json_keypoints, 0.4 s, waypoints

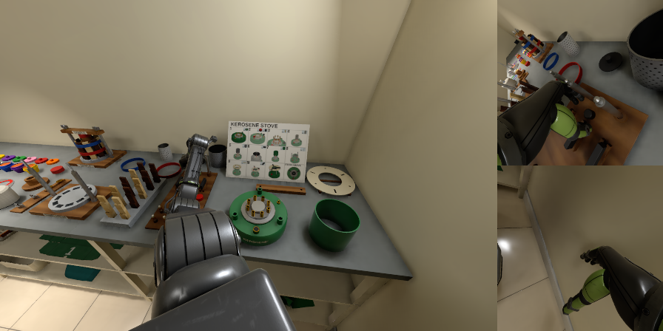R 223 -325 511, -10 -20 -97, 99 7 -12, 96, tips 15 -12 123, 21 106 124, 4 106 125, -13 107 122, -28 104 102. L 73 817 924, 1 -2 -100, 53 -85 2, 51, tips 15 -14 124, 24 -80 126, 6 -80 125, -10 -40 66, -21 -39 60. Base. Head 66 35. Camera 54 83 1437, 33 75 -57, 92 -40 0
{"right": {"points": [235.3, -300.5, 628.3, 165.9, -328.8, 518.1, 280.8, -320.3, 504.6], "thumb": [15.0, -12.1, 123.1], "index": [21.1, 105.7, 124.2], "middle": [4.0, 106.4, 125.3], "ring": [-12.5, 106.7, 121.6], "little": [-28.2, 104.4, 102.2]}, "left": {"points": [72.2, 819.9, 1043.7, 92.3, 787.5, 924.5, 54.4, 847.5, 922.9], "thumb": [15.1, -13.8, 124.4], "index": [23.8, -79.7, 125.5], "middle": [6.1, -80.0, 125.4], "ring": [-9.9, -40.4, 66.5], "little": [-21.3, -39.4, 59.8]}, "base": [0.0, 0.0, 0.000], "head": [1.157, 0.610]}

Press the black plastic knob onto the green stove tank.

{"right": {"points": [235.9, -300.2, 628.3, 166.5, -328.5, 518.1, 281.4, -320.1, 504.6], "thumb": [14.9, -12.0, 123.1], "index": [21.1, 105.6, 124.3], "ring": [-12.6, 106.7, 121.6]}, "left": {"points": [72.5, 819.8, 1015.7, 87.4, 795.3, 896.2, 59.3, 839.7, 895.2], "thumb": [15.7, -29.1, 121.9], "index": [23.3, -69.5, 124.5], "middle": [6.1, -70.3, 123.4], "ring": [-9.9, -40.4, 64.9], "little": [-21.2, -39.4, 58.9]}}
